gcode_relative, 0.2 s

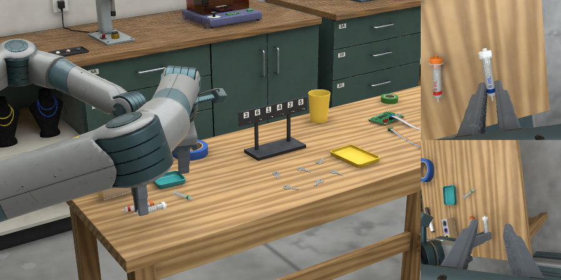R 706 -55 219, 21 48 -85, -26 -81 -52, 44. L 652 77 49, -2 -14 -99, -3 -99 14, 14. Camera 61 -1370 857, 45 81 -38, 87 -49 -4

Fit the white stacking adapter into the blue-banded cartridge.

T1 G91 G1 X0.3 Y-0.5 Z-0.2
T2 G91 G1 X-3.1 Y-4.0 Z-13.8 A3.7 B-1.1 C3.1 S0.0
